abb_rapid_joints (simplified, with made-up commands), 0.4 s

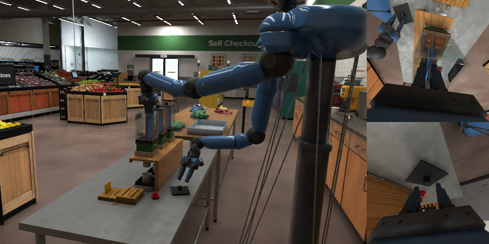R joints 5 0 83 38 -74 -80, 480 -121 67, 24 57 -79, -92 39 0, 40. L joints -25 66 38 16 -96 -62, 679 -137 399, 0 -30 -95, 100 -1 0, 16. Torso joints 737. Base. Camera 156 1254 634, 23 -96 -18, -97 -24 3
T_ROB_R: MoveAbsJ [5.3,0.0,83.0,37.8,-73.7,-80.3], v10, fine, tool0;
T_ROB_R: g_MoveTo 40.1;
T_ROB_L: MoveAbsJ [-25.4,66.4,37.8,16.1,-96.3,-62.1], v10, fine, tool0;
T_ROB_L: g_MoveTo 15.7;
Set_torso [736.8];
Set_base [0.0,0.0,0.0];

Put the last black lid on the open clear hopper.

T_ROB_R: MoveAbsJ [2.1,2.7,74.1,38.8,-66.6,-81.4], v100, fine, tool0;
T_ROB_L: MoveAbsJ [-25.5,66.4,37.9,16.1,-96.4,-62.1], v10, fine, tool0;
Set_base [0.0,-0.2,0.0];
